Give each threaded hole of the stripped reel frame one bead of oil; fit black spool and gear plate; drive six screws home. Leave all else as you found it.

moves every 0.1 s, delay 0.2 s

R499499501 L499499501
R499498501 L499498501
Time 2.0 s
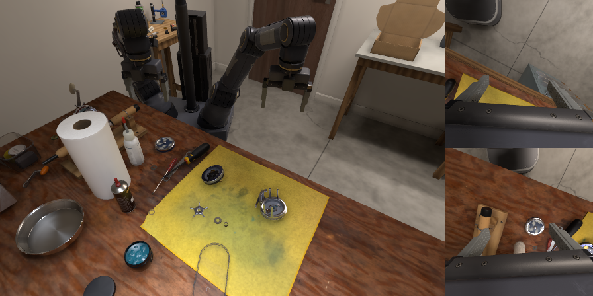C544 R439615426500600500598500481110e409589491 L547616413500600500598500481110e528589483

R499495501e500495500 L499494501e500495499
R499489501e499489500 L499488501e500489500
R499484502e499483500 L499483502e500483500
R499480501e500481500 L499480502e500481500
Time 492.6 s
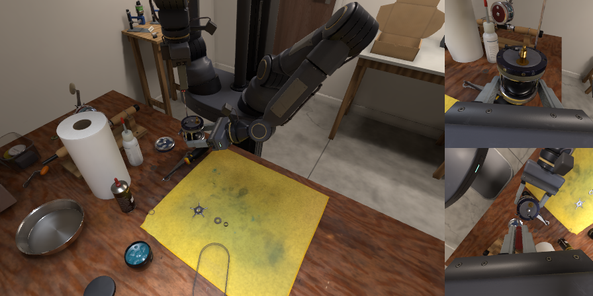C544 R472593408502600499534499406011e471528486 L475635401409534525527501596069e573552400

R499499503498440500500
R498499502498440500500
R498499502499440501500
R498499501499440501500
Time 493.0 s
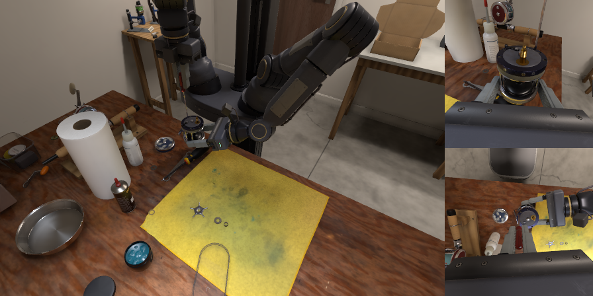C544 R471593408502600499595497467011e464527487 L475635401409534525527501596069e573552400

R498499501498440500500
R498499501498441500500
R498500501498440501500e491503497
R499500500499440501500
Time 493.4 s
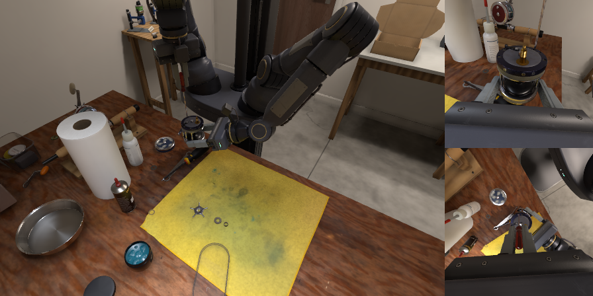C544 R471593408503600499584498554011e457528486 L475635401409534525527501596069e573552400

R500499500499440501500
R500499500499441500500
R500500500499439500500
R500500500498440500500
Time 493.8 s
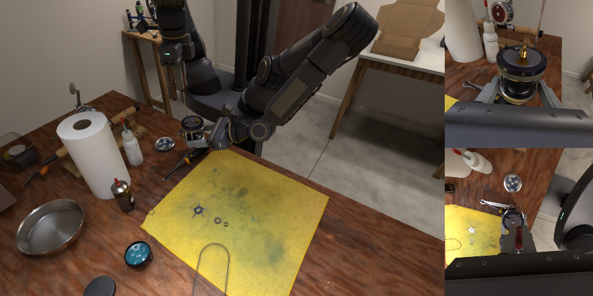C544 R471593408502600499511500599011e453529485 L475635401409534525527501596069e573552400

R501499500498440500500
R501499501498440500500
R501499501498441501500e492503495
R501499501499439501500
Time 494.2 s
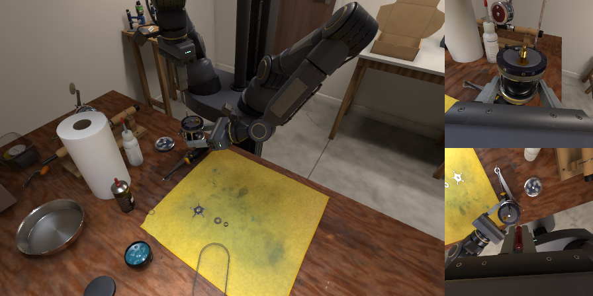C544 R471593407502600499429502570011e447531483 L475635401409534525527501596069e573552400

R502499501499443500500
R501500501499466500500
R500499502499488500500
R500499502
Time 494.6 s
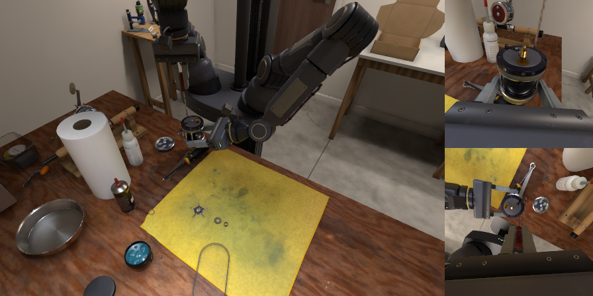C544 R471593407502600499400502495011e443533481 L475635401409534525527501596069e573552400

hold
hold
R500503502
R499506502500504500500
R498504502501525500500
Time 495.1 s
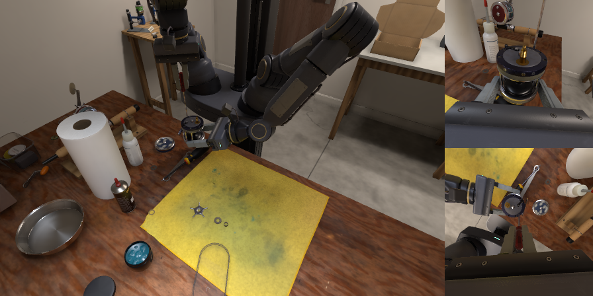C544 R471593407502600499401502490011e442533481 L475635401409534525527501596069e573552400

R498501502501547499500
R499501502501558499500
R499501502501561499500
R499501503502560500500e514495504
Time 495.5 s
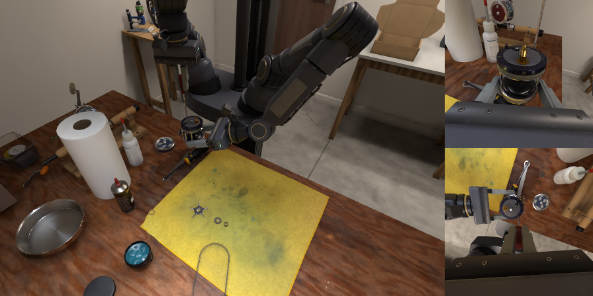C544 R471594407502600499403503525011e444532482 L475635401410534525527501596069e573552400

R499501503502561499500
R499500503501562499500
R500501503501560499500
R500501504501561499500
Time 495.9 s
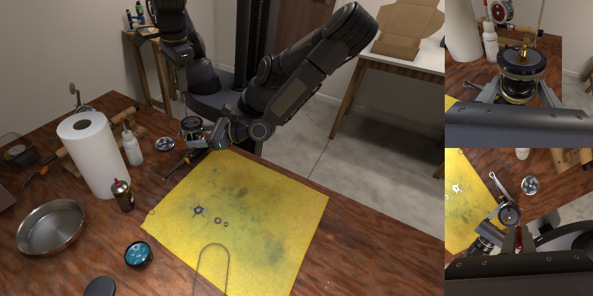C544 R470595407502600499459502591011e449530484 L475635401410534525527501596069e573552400

R501501504502562499500
R501501503502561499500
R502501503502561499500
R502501503501560499500e516497502
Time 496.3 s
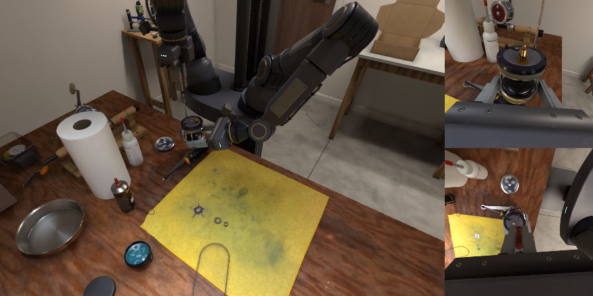C544 R470594408502600499546500589011e453529485 L475635401410534525527501596069e573552400

R502501503501561499500
R502501502501561499500
R502501501501562499500
R502501501501560499500
